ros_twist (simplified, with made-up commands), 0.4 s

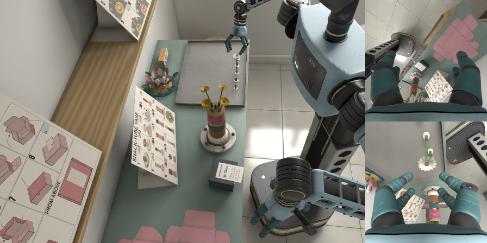R 191 -544 197, 26 34 -90, -80 60 0, 49, tips 19 -33 131, 19 33 131, -19 33 131, -19 -33 131. L 368 427 545, 0 0 -100, 96 28 0, 112, tips 19 66 131, 19 -66 131, -19 -66 131, -19 66 131. Base. Camera 554 652 1362, 0 -58 -81, -97 20 -14

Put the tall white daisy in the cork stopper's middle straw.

right_twist: {linear: {x: -0.001, y: 0.001, z: 0.001}, angular: {x: 0.00, y: 0.00, z: 0.00}}
right_gripper: {position: 0.049}
right_thumb: {thumb_x: 0.000, thumb_y: 0.000, thumb_z: 0.000}
right_index: {index_x: 0.000, index_y: 0.000, index_z: 0.000}
right_middle: {middle_x: 0.000, middle_y: 0.000, middle_z: 0.000}
right_ring: {ring_x: 0.000, ring_y: 0.000, ring_z: 0.000}
left_twist: {linear: {x: 0.000, y: 0.001, z: 0.000}, angular: {x: 0.00, y: 0.00, z: 0.00}}
left_gripper: {position: 0.112}
left_thumb: {thumb_x: 0.000, thumb_y: 0.000, thumb_z: 0.000}
left_index: {index_x: 0.000, index_y: 0.000, index_z: 0.000}
left_middle: {middle_x: 0.000, middle_y: 0.000, middle_z: 0.000}
left_ring: {ring_x: 0.000, ring_y: 0.000, ring_z: 0.000}
cmd_vel: {linear: {x: 0.000, y: 0.000}, angular: {z: 0.000}}
